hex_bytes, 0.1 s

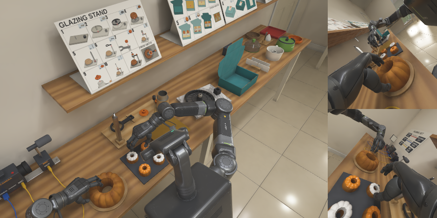R -122 867 640, -30 94 -19, -79 -35 -49, 68, tips 15 5 125, 24 88 126, 6 88 125, -10 40 66, -21 39 60. L -299 897 425, 28 90 34, -58 44 -69, 67, tips 15 -6 124, 24 -88 126, 6 -88 125, -10 -40 66, -21 -39 60. Base. Camera 987, 0 69 72, 100 0 0

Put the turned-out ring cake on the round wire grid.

8438F689B7CE83375E4B38008008008008008008008008008008008008008008007FC8058018008008004D5800800800800800800800800800800800800800800800800800800
